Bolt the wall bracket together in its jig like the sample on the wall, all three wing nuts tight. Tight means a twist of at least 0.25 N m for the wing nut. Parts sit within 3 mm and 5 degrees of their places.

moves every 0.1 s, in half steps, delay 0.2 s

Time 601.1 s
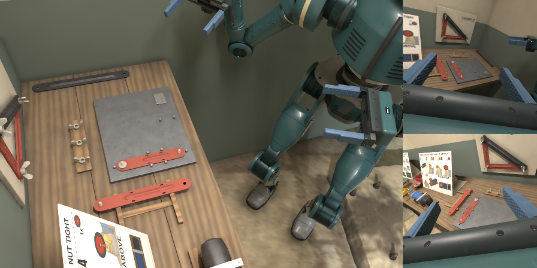C553 R502637440448527419417504555110e551693498 L577634374402509517517497599110e668694367

hold
B503501500
B512505500
B524511500
B535516500
B544520499
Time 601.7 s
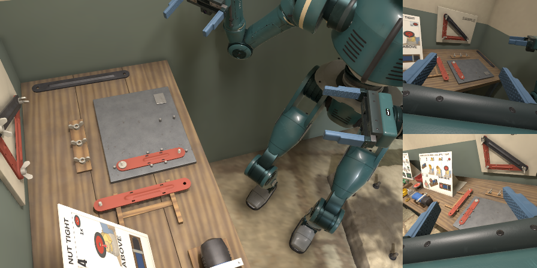C553 R501637437448527419417504555110e551693496 L576633371402509517517497599110e667694365

B552523499
B556524499
B558525499
B557525499
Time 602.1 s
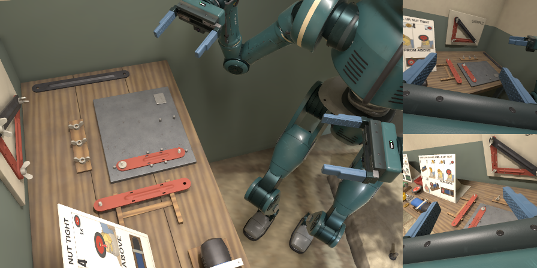C553 R497637416448527419417504555110e547693476 L571634349402510517517497599110e663694345

B554524500
B548522500
B541518500
B531514499
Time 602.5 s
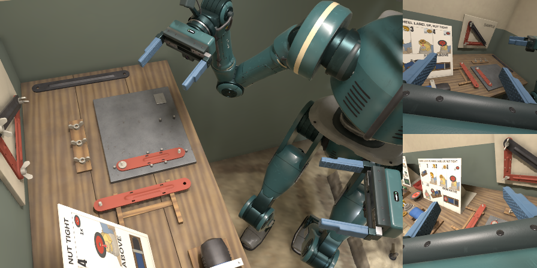C553 R491637390448527419417504555110e541693450 L565634323402509517517497598110e657694319

B520509499
B508504500
hold
hold
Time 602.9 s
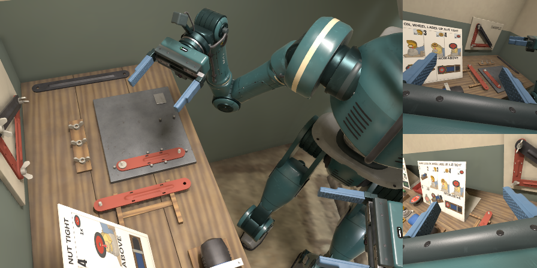C553 R488638377447527419417504556110e538693435 L562634310402509518517496598110e653694303

hold
hold
hold
hold
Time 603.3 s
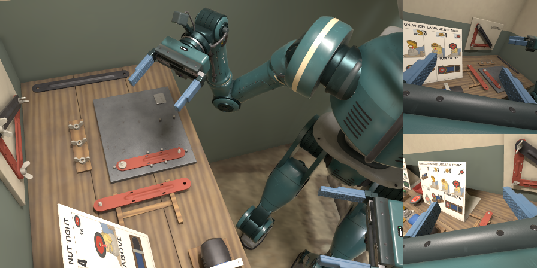C553 R488637377447527419417504556110e538693435 L563634310402509518517497598110e653694303

hold
R502498495
R502498487499496498500
R505496479498494496500
R507492471498492496500
R511490462500490496500e475488488
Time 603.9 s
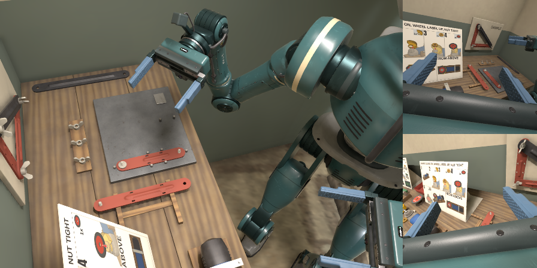C553 R488637375449527418416505554110e537693434 L563634310402509518517497598110e653694303

R514490454501488493500e471486484
R517490448501486493500e467482486
R521490443502486492500e465480485
R524492439503486489500e462476484
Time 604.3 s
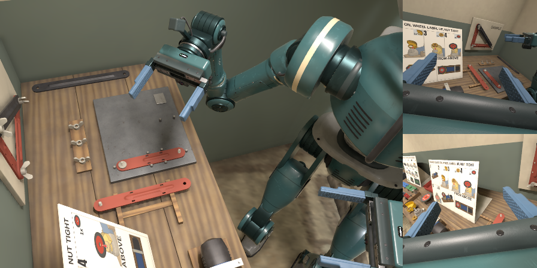C553 R491635366457529414412509547110e532691432 L563634310402509517517497598110e653694303

R528494437505484488500e460472485
R531496435508484489500
R532500437510486490500
R533504439512488489500
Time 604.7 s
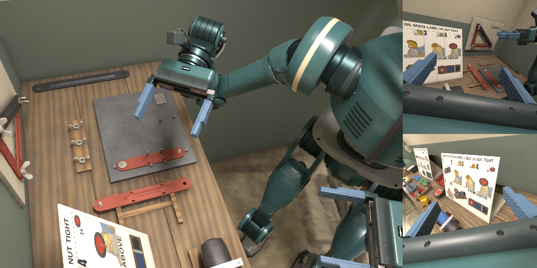C553 R497634353469535411409515538110e524685429 L563634310402510517517497598110e653694303

R531510444514492488500
R529518448518494488500e461452491
R527526454521498489500e462446498
R521532464523502488500e466446500
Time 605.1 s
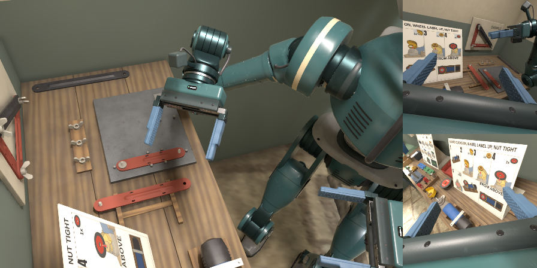C553 R504635340479546414407519532110e515676425 L563634310402509517517497598110e653694303

R514536472523506488500e469446501
R505542479524510489500e472446504
R498546488527514490500e475448509
R490548499525518491500e482446512
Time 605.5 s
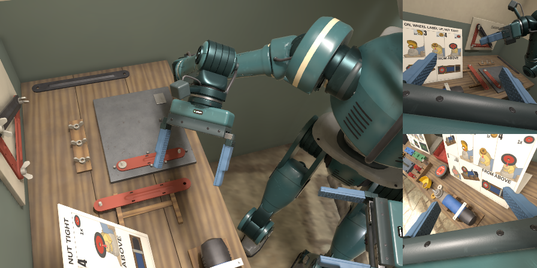C553 R508643333482562424410521538110e507664425 L563634310402509517517497598110e653694303

R482552509525522491500e484448517
R475552518525524491500e487450518
R468550524523528492500e491454521
R464548531519530494500e495458521
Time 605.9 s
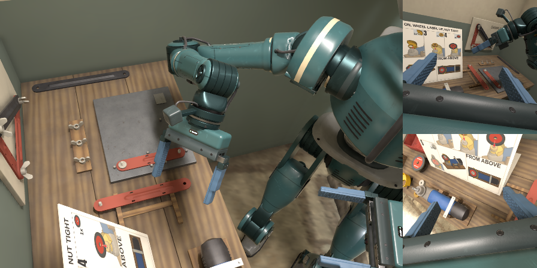C553 R505654333476576440418517555110e503653427 L563634310402509517517497598110e653694303

R464546538518530495500e498464526
R463542541518530495500e499466523
R462540543516530496500e501468522
R464536547513530495500e503472523
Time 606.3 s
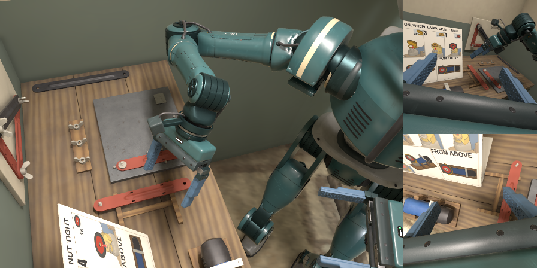C553 R497664340468585459433511574110e501644432 L563634310402509518517497598110e653694303

R467532545512528496500e503476523
R471528543510526497500e504478520
R476524540508522498500e506488515
R479522536508520498500e504488512
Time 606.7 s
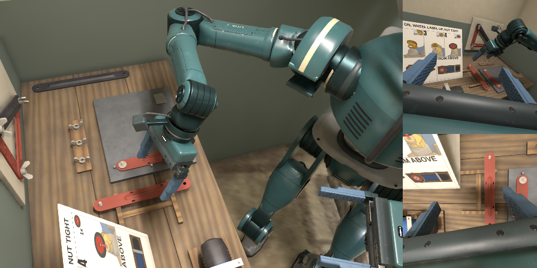C553 R489672350464590475451505587110e502637437 L563634310402510518517497598110e653694303

R482518530506516499500e504492512
R487512523504512500500e503494510
R492510515504508498500e502496508
R496504509502504499500e501496502
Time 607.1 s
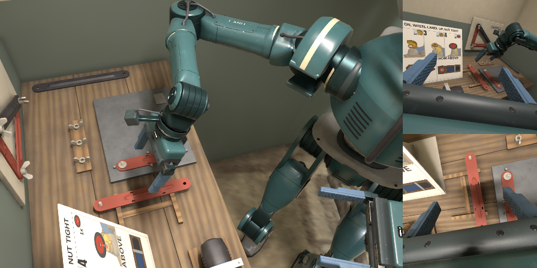C553 R485676357462591484464501593110e503635440 L563634310402510518517497598110e653694303

hold
hold
R500506500500500500460
R498540496500500500460
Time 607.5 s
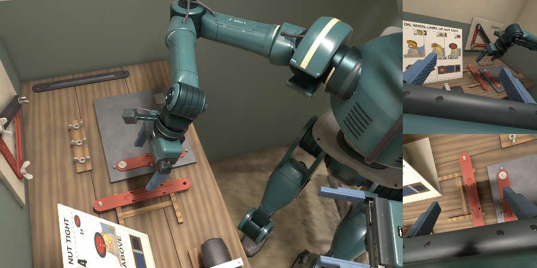C553 R484677359462591487467500594110e503634441 L563634310402509518517497598110e653694303

R498576496501500502460
R498588496501500502460
R499580498500500500461
R500558500
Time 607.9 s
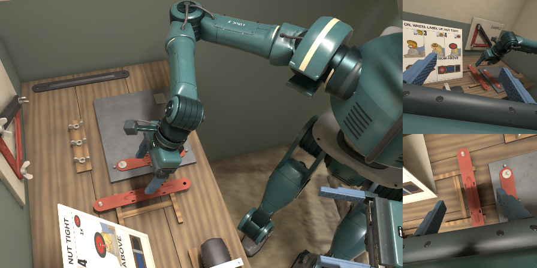C553 R484688358461591487467499594085e503636441 L563634310402510518517497598110e653694303

R500538500
R500518500
hold
hold
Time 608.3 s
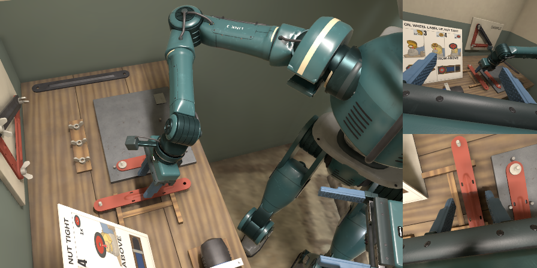C553 R484699358462591487467499594050e503639440 L563634310402509518517497598110e653694303

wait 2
R496528497
R495554496498498501500
R499550498
R500528500
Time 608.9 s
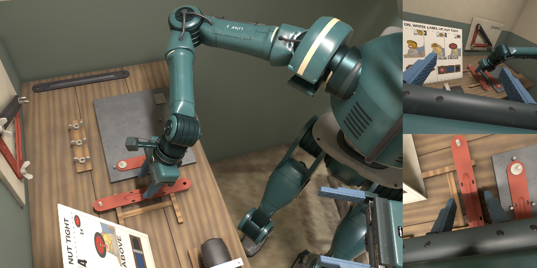C553 R484701358461591487467500594050e503640440 L563634310402509518517497598110e653694303

R499514498500500500500
R500510500500500500460
R500504500500500500460
R500500500500500500460
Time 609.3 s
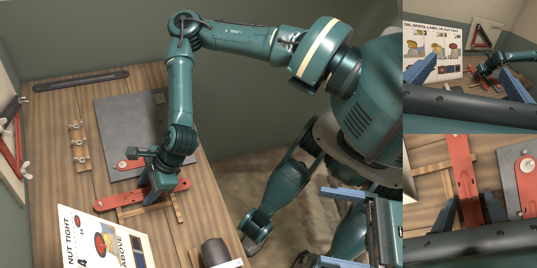C553 R483709358461591486466500594050e503642439 L563634310402509518517497598110e653694303

R500500500500500500461
R500500500
hold
R500498500
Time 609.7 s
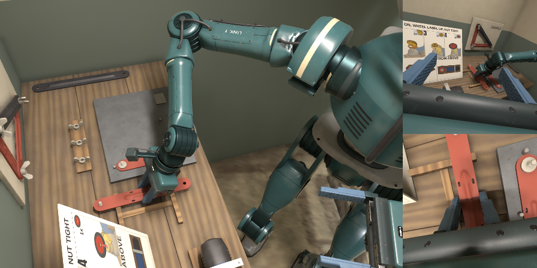C553 R483710358461591486466500594034e503642439 L563634310402509518517497598110e653694303

R500482500
R501462502500502500500
R504444512500510500500
R506438524500520500500
R512454548500540500500
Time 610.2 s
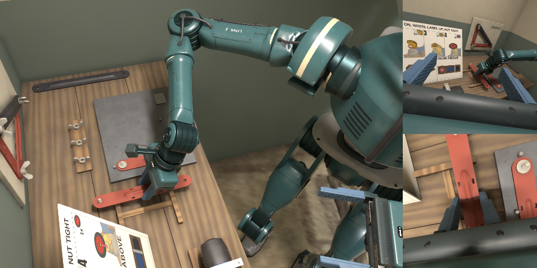C553 R484705358461591487467500594034e503641439 L562634310402510518517497598110e653694303

R516480568500558500500
R519496585498572501500
R523500592497578499500
R525500593499578498500
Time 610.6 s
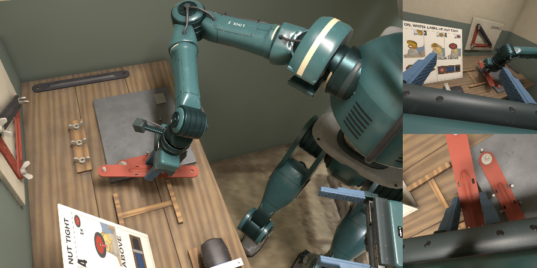C553 R486697370459591500501500600034e504637444 L562634310402509518517497598110e653694303

R525500593500578500500
R525502593500580500500
R527504592500580500500
R528504585500574500500
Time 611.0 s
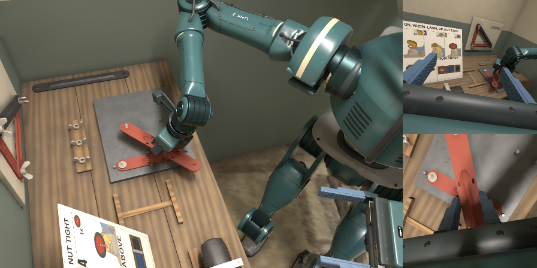C553 R491697390465591522556502583034e508633451 L562634310402509518517497598110e653694303

R525506575500566500500
R518504554500548500500
R512502535500530500500
R506500515500514500500e506500506
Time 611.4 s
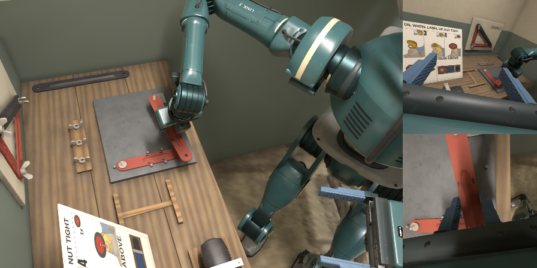C553 R496698408481591536590502543034e513626459 L563634310402509518517497598110e653694303

Re502508504
hold
hold
R497504506
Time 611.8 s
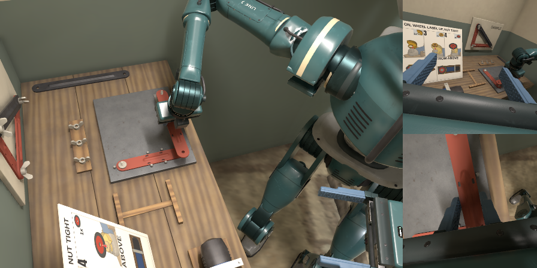C553 R497698410484591537594503534034e515625461 L562634310402509518517497598110e653694303

R494510514502500499500
R491518525504500498500
R489522531
R491520525502500499500
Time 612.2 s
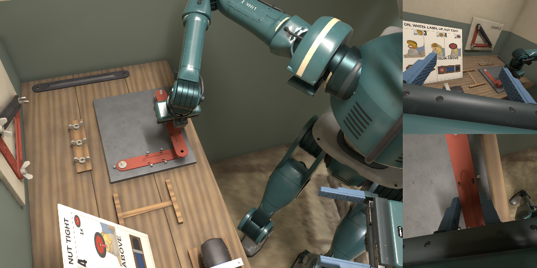C553 R496700413484591538594502534034e515625462 L562634310402509518517497598110e653694303

R494514519502500499500
R499508510
R499506503
R499506498
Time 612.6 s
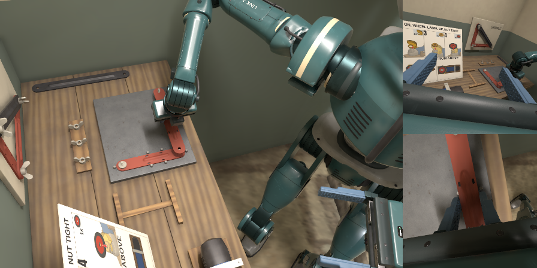C553 R495704418485591540594500534034e517624463 L562634310402510518517497598110e653694303

R499508498
R500508500
R500510500
R500512500
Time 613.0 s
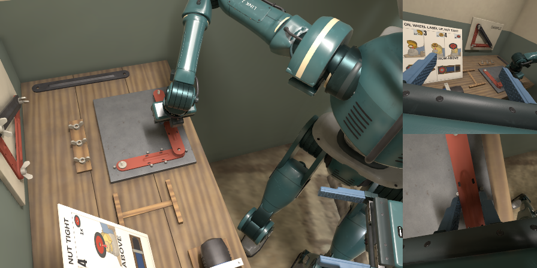C553 R495706418485591539594500534034e516624463 L562634310402510518517497598110e653694303

R500512500
R499508498
hold
hold
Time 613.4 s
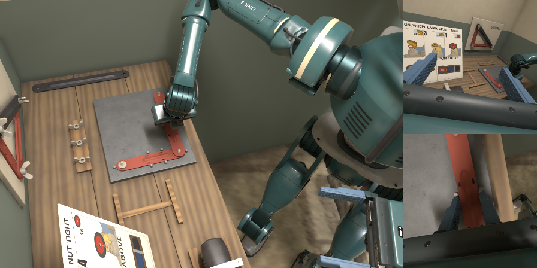C553 R495709418485590540594500534034e516625462 L563634310402509518517497598110e653694303

R499502498500500500514
R499502498500500500512
R500502500
hold
R501492502
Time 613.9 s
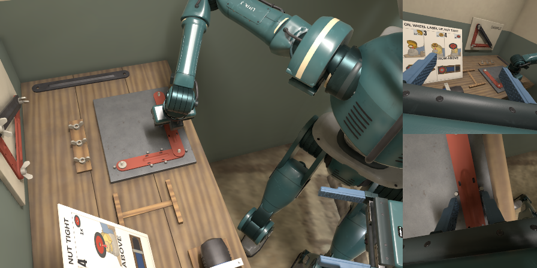C553 R495709418485590540594500534046e515625462 L562634310402509518517497598110e653694303

R500478500
R496470502500496500510
R488472504500492500500
R467480515500480500500
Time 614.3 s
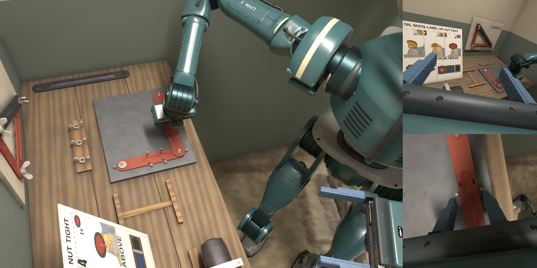C553 R495707418485590540594500534046e516624462 L562634310402509518517497598110e653694303

R442490527500464500500
R418498537501450502500
R402500542501438502500
R389498546501430502500
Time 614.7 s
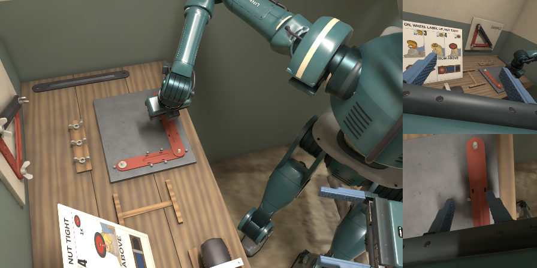C553 R487703421479591537587500549056e519621466 L563634310402509518517497598110e653694303

R390498548501430502500
R390498548501430502500
R390498545500430504500
R396496543500432504500
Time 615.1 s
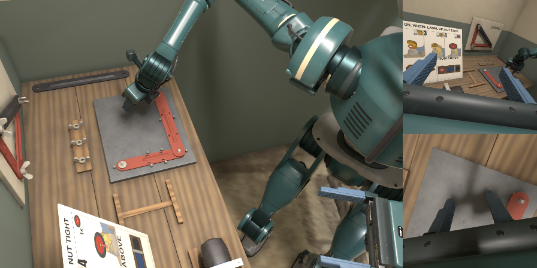C553 R465703430464590524554499584056e524615469 L563634310402509518517497598110e653694303

R411496537499442503500
R419498535499446503500
R426500531499450503500
R428500530502452504500
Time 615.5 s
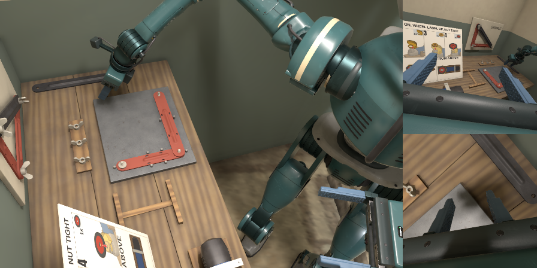C553 R443703439457590504509500600056e524615469 L563634310402509518517497598110e653694303

R437498527502458504500
R454498520501468502500
R473500510501480502500
R488500504
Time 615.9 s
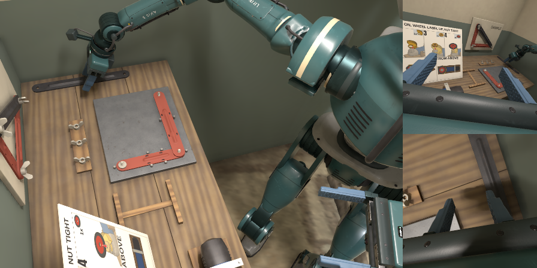C553 R428703446457590489474500597056e519622465 L563634310402510518517497598110e653694303

hold
R500500500500500500500
R500500500
hold
R500510500
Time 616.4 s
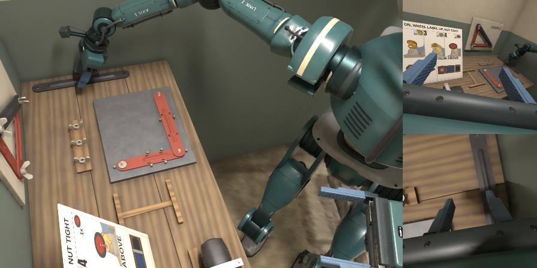C553 R424702447458589485466500594056e517625463 L563634310402509518517497598110e653694303

R500532500
R500544500
R502538499
R501524502
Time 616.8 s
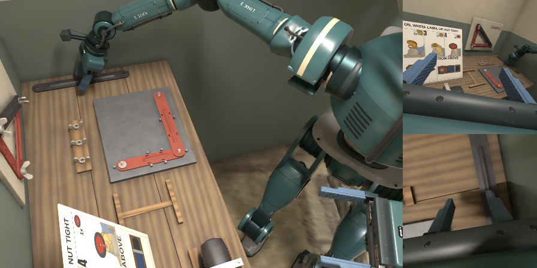C553 R424707447458590485466500594056e516626463 L563634310402509518517497598110e653694303

R500516500
R501512497
R503508494
R506508486
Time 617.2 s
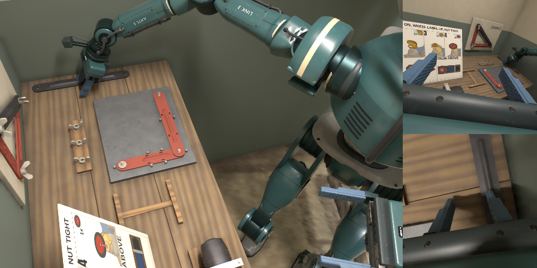C553 R424711447458589485466499594056e514628461 L563634310402509518517497598110e653694303

R511508474
R515508465
R517508464
R517508468498498496500
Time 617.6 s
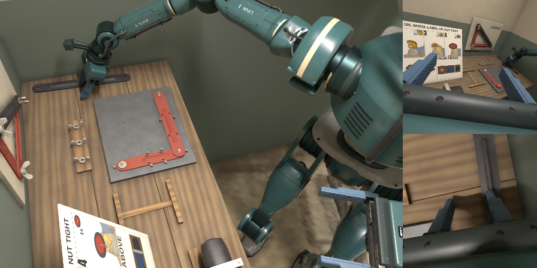C553 R426711444457589486466498594056e515627461 L563634310402509518517497598110e653694303

R514508475
R508506485
R506498490
R503486494
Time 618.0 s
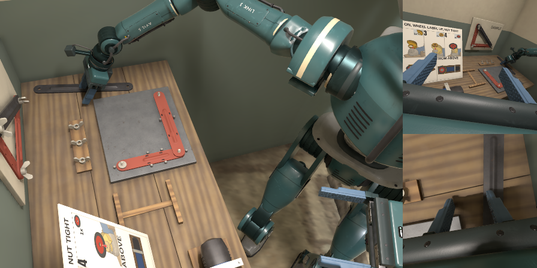C553 R428711439457589486466498594057e516626462 L563634310402509518517497598110e653694303

R497468499
R488448504497500504494
R468428513495500512500
R453418518494500514500
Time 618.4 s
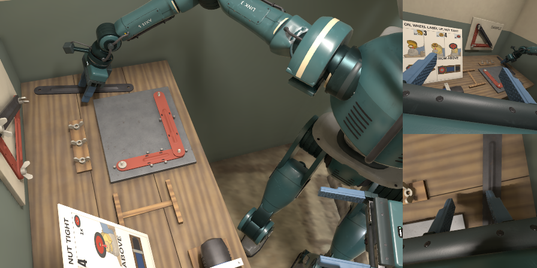C553 R428707438458589485465499594056e516625463 L563634310402509517517497598110e653694303

R455424518496500514500
R468444513497500511500
R485472506
hold
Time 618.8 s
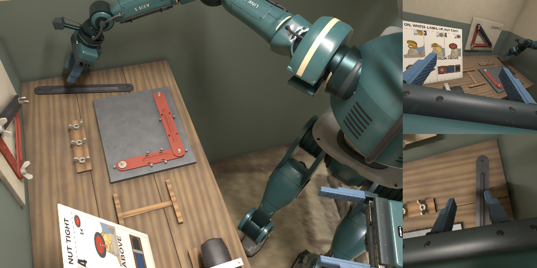C553 R419691441449584482465499594050e518623464 L563634310402509518517497598110e653694303

R500500500
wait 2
R502510504501504497500
R507522508500506496500
R516538512501512493500
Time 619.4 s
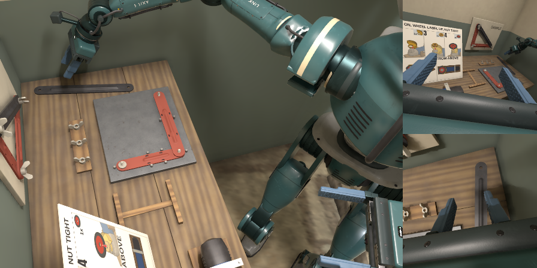C553 R418688442448584482465499594050e518623465 L563634310402509518517497598110e653694303

R520550516504518491500
R524556519503518489500
R523556517502518487500
R519544515501514490500
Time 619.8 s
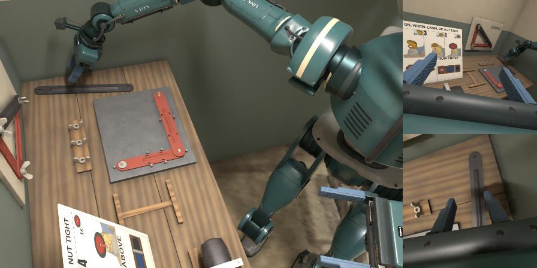C553 R421696445451586487474499597050e518623464 L563634310402509518517497598110e653694303

R512528509502508495500
R505510504501504497500
hold
R500500500
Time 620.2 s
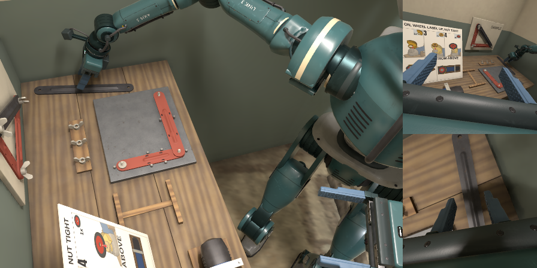C553 R425705448456589493484500599050e516624463 L562634310402509518517497598110e653694303

hold
R500504500
R499518498
R499534498
R499534498
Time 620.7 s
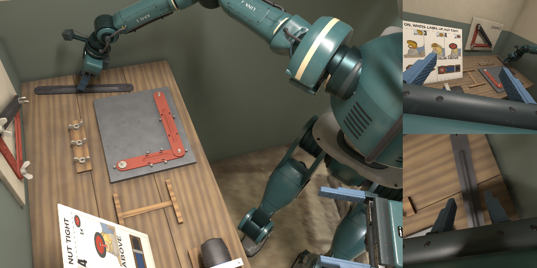C553 R425706448456590494485499599050e516624463 L563634310402509518517497598110e653694303

R498522501
R500512500
R500508500
R500504500
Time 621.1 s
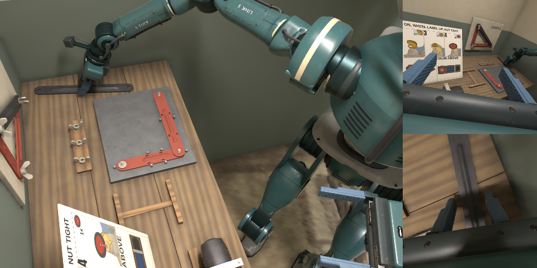C553 R425712448456590494484499599050e514626460 L562634310402510518517497598110e653694303

hold
hold
R500500500500500500460
R500500500500500500460
R500500500500500500460
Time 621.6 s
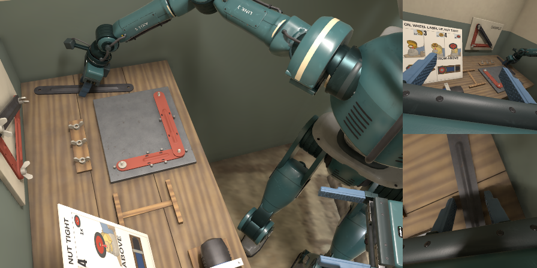C553 R425713448456590494484499599050e514627460 L563634310402509518517497598110e653694303

R500500500500500500460
hold
hold
hold
